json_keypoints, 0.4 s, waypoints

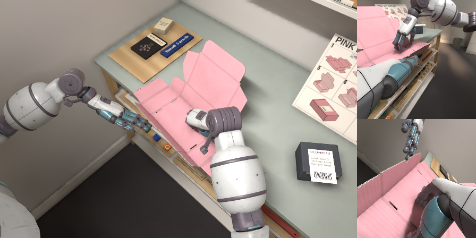R 769 121 826, 25 -2 -97, 0 100 -2, 80, tips 21 8 153, 30 109 155, 6 108 154. L 526 349 828, -31 -34 -89, -78 63 3, 34, tips 72 -128 92, 38 -178 119, 5 -187 128. Base. Camera 339 -284 1780, 35 45 -82, 72 -69 -7
{"right": {"points": [739.1, 123.1, 942.7, 768.9, 70.9, 827.3, 768.7, 171.3, 825.6], "thumb": [21.5, 7.7, 153.2], "index": [30.3, 108.8, 154.8], "middle": [5.8, 108.2, 154.2]}, "left": {"points": [563.4, 389.9, 934.9, 504.8, 366.3, 829.4, 546.6, 332.4, 827.5], "thumb": [71.9, -128.0, 91.7], "index": [37.9, -177.7, 119.1], "middle": [4.5, -186.8, 127.5]}, "base": [0.0, 0.0, 0.000]}

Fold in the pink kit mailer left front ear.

{"right": {"points": [740.8, 124.1, 933.9, 769.6, 68.7, 820.0, 769.5, 167.8, 815.0], "thumb": [21.5, 7.5, 153.2], "index": [32.2, 104.1, 155.0], "middle": [5.7, 108.3, 154.2]}, "left": {"points": [594.9, 478.4, 926.9, 511.9, 441.4, 844.0, 553.7, 408.1, 834.8], "index": [37.8, -177.6, 119.2], "middle": [6.0, -189.2, 126.4]}, "base": [0.8, -0.2, 0.000]}
